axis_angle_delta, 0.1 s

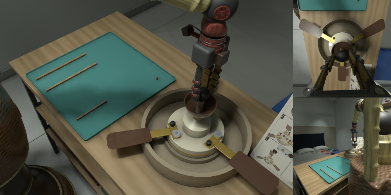R 650 -485 249, 0 0 -100, 99 13 0, 50. Base. Camera 169 -857 868, 40 54 -74, 79 -61 -1

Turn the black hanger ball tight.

position: 0.0 0.0 0.0; rotation: -0.10 -0.16 -0.98 0.1; gripper: 1.0
base: 0.0 0.0 0.0
